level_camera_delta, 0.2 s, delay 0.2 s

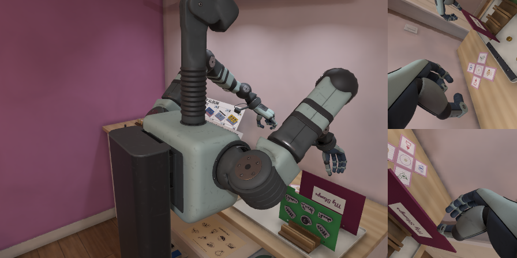R 498 479 892, 14 97 -21, 81 1 59, 24, tips 13 21 105, 18 57 105, 3 58 105, -10 58 102. L 329 422 1176, 22 96 18, -81 8 58, 15, tips 14 -20 90, 14 -59 92, 5 -36 62, -9 -34 55. Base. Camera 690, 0 34 94, 100 0 0

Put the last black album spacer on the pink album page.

R501543493500499498499t500500500i500500500m500500500r500499500 L500500500500500500501t500501500i500500500m500499499r500500500 B500500500
